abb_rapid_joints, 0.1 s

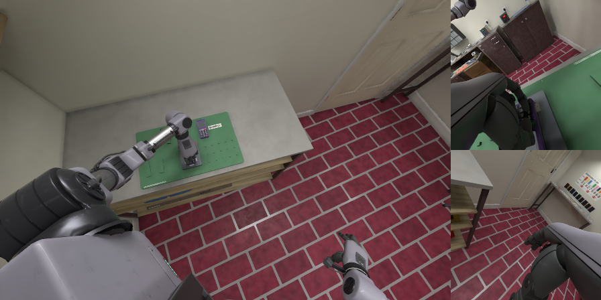R joints -9 36 105 -151 56 -170, 428 -319 131, 0 0 -100, 100 0 0, 96, tips 15 -12 123, 26 105 124, 5 106 125, -16 106 122, -40 102 103. L joints -4 32 86 65 -99 -111, 286 396 35, -5 2 -100, 35 94 0, 4, tips 15 -33 108, 22 -60 110, 5 -44 74, -11 -40 66, -27 -38 59. Torso joints 621. Base. Head 45 68. Camera 201 40 889, 27 27 -92, 70 -71 0
T_ROB_R: MoveAbsJ [-9.3,35.8,104.8,-151.0,56.4,-169.6], vmax, fine, tool0;
T_ROB_R: g_MoveTo 96.0;
T_ROB_R: Set_thumb [15.0,-12.0,123.1];
T_ROB_R: Set_index [25.9,105.5,124.4];
T_ROB_R: Set_middle [5.0,106.2,125.3];
T_ROB_R: Set_ring [-16.1,106.2,121.7];
T_ROB_R: Set_little [-39.7,102.0,103.2];
T_ROB_L: MoveAbsJ [-3.8,31.7,85.5,65.0,-99.5,-111.1], vmax, fine, tool0;
T_ROB_L: g_MoveTo 3.8;
T_ROB_L: Set_thumb [15.3,-32.9,108.0];
T_ROB_L: Set_index [22.0,-59.8,109.5];
T_ROB_L: Set_middle [5.0,-43.7,74.1];
T_ROB_L: Set_ring [-11.3,-40.1,65.7];
T_ROB_L: Set_little [-27.2,-38.1,58.9];
Set_torso [620.7];
Set_base [0.0,0.0,0.0];
Set_head [44.5,67.6];

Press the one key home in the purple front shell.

T_ROB_R: Set_thumb [15.0,-11.9,123.1];
T_ROB_R: Set_index [25.9,105.4,124.4];
T_ROB_R: Set_ring [-16.1,106.2,121.8];
T_ROB_L: MoveAbsJ [-3.8,32.0,84.9,68.6,-100.7,-111.3], vmax, fine, tool0;
T_ROB_L: g_MoveTo 3.9;
T_ROB_L: Set_thumb [15.4,-33.0,108.0];
T_ROB_L: Set_index [21.7,-59.9,109.5];
T_ROB_L: Set_middle [5.0,-43.5,73.7];
T_ROB_L: Set_ring [-11.4,-40.1,65.9];
T_ROB_L: Set_little [-27.2,-38.1,59.0];
Set_base [0.1,-0.1,0.0];
